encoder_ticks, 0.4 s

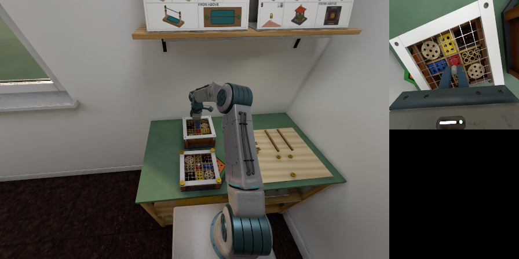R joints 5 52 22 76 -25 58 -53, 673 71 126, -1 -6 -100, -97 24 -1, 13. Torso joints 559. Base. Camera 4 144 772, 69 -5 -72, -7 -100 0
2105,2640,2301,2913,1764,2706,1449,13,559,0,0,2048

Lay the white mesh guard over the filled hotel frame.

2106,2650,2297,2919,1760,2691,1451,7,559,0,0,2048
